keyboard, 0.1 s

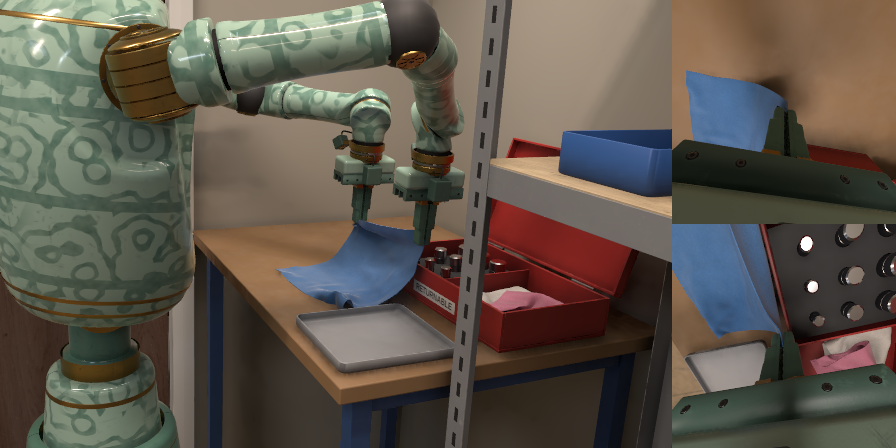R 163 330 1213, -4 100 7, 92 1 40, 2. L 63 348 1422, -4 100 8, 92 1 40, 3. Base. Camera 449, 1 25 97, 100 -5 0

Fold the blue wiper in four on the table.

R> d1 w1 x2 L> d1 f1 w1 z2
